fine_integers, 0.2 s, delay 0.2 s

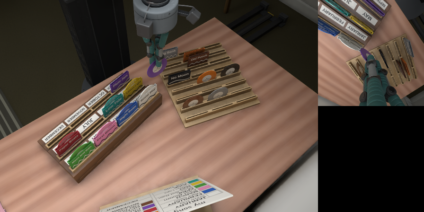R 504 -100 185, 1 0 -100, -100 1 -1, 6. Base. Camera 922 -416 764, -43 33 -84, 61 79 0
50389,-9990,18502,-22070,22316,-69,609,0,0,0

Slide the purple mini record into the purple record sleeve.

43144,-15920,18572,-23327,21016,79,398,1,1,-1
